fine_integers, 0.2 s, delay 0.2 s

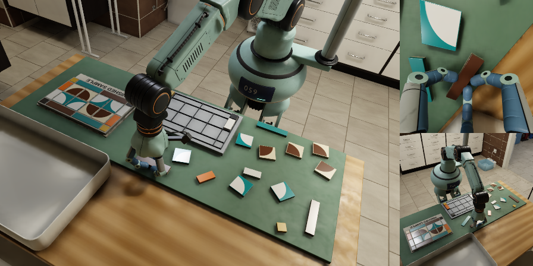R 626 -139 867, 0 0 -100, 100 1 0, 21, tips 0 -24 133, 12 10 130, -12 10 131. Base. Camera 1032 128 1516, -65 -23 -72, -42 90 9
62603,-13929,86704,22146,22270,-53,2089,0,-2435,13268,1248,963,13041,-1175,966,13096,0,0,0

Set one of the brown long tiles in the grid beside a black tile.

61182,-14316,89697,22186,22312,-132,590,0,-1635,12868,1148,363,12841,-975,266,12796,-5,-4,-1
